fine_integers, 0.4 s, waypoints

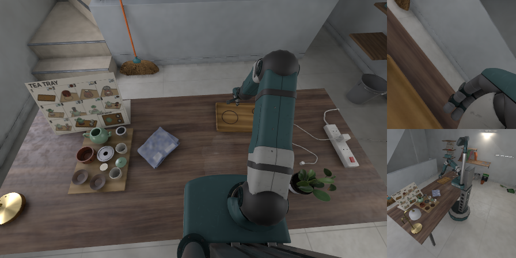R 672 -93 43, 1 -18 -98, 100 8 0, 30, tips 15 24 124, 21 69 125, 4 69 125. Base. Head 0 60. Camera 7 173 848, 50 0 -87, 0 -100 0
67193,-9344,4268,20367,22051,-1889,3021,1532,2393,12426,2060,6922,12530,388,6905,12493,0,0,0,17,10465

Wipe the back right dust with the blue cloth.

68132,-4413,8195,20450,21936,-1850,3086,1463,2349,12424,2063,6915,12532,392,6912,12490,6,0,-4,114,10445
